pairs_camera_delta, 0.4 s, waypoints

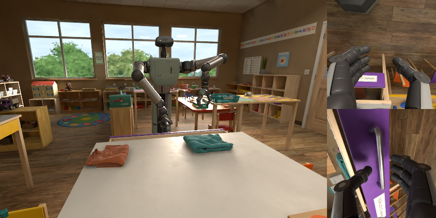R 31 189 1170, 15 71 -69, -11 70 70, 40, tips 0 -30 145, 23 28 147, 0 28 147, -23 28 147. L 353 -36 1392, 1 97 24, 99 -5 16, 47, tips 0 33 145, 23 -32 147, 0 -32 146, -23 -32 146. Base. Camera 1167, 0 -97 -23

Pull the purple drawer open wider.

R: position x=+3 y=+15 z=-14 thumb thumb_x=+0 thumb_y=+0 thumb_z=+0 index index_x=+0 index_y=+0 index_z=+0 middle middle_x=+0 middle_y=+0 middle_z=+0 ring ring_x=+0 ring_y=+1 ring_z=+0 | L: position x=+0 y=+0 z=+0 grip=+1 thumb thumb_x=+0 thumb_y=+0 thumb_z=+0 middle middle_x=+0 middle_y=+0 middle_z=+0
